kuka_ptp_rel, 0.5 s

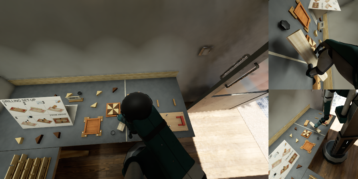R joints -91 60 125 -50 -38, 63 460 96, 36 24 -90, -50 87 3, 28, tips 13 16 109, 18 72 108, 6 46 63. Torso joints 820. Base. Head 53 60. Camera -20 226 955, 30 40 -87, 79 -61 0

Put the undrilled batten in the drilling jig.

PTP_REL {A1 0.03, A2 -0.08, A3 0.10, A4 -0.02, A5 -0.05}
GRIP(12.8)
SET_base({forward -59.6, left 4.3, turn_left -8.44})
